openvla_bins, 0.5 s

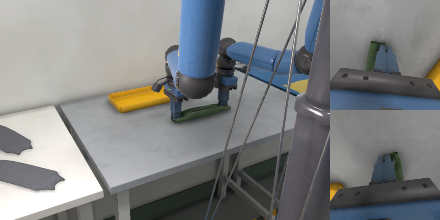R 227 -24 1319, 0 90 44, 47 39 -79, 3. L 39 20 1228, 0 90 44, -47 -38 79, 3. Base. Camera 574, 0 -90 -44

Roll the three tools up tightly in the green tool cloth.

128 128 128 127 128 129 114 128 128 128 129 129 127 118 128 128 128
